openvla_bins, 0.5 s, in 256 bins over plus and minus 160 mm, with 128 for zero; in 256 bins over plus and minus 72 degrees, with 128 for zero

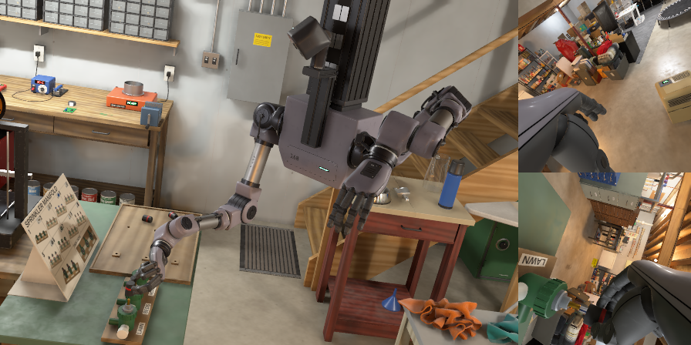R -377 343 1726, -76 46 -45, 63 36 -69, 20, tips 15 29 124, 22 63 125, 5 65 125, -12 42 56, -28 39 51. L 199 100 1269, -16 92 36, 62 -19 76, 96, tips 15 12 123, 26 -105 124, 5 -106 125, -16 -106 122, -40 -102 103. Base. Camera 1148, 16 -92 -36

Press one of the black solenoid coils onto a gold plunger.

127 129 125 128 127 128 14 128 128 128 128 128 128 128 128 128 128 128 128 128 128 128 128 128 128 128 128 128 255 128 128 128 128 128 128 128 128 128 128 128 128 128 128 128 128 128 128
